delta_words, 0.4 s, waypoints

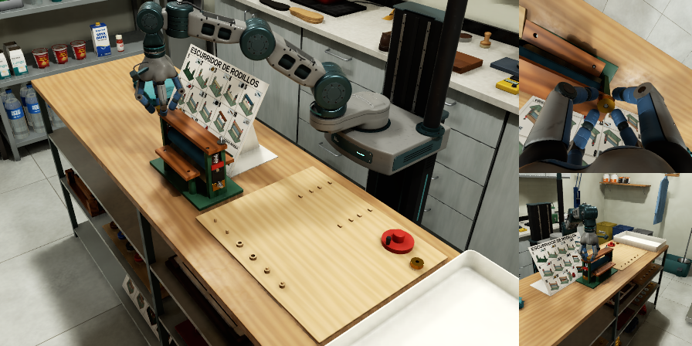R -289 677 1339, 0 100 0, -32 0 95, 38, tips 0 -29 157, 29 0 158, 0 28 157, -29 0 158. Base. Camera 875, 0 56 83, 100 0 0

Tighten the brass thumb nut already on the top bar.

R right 0 ccw 56 close 1t500501500i500500500m500501500r500500500 B500500500
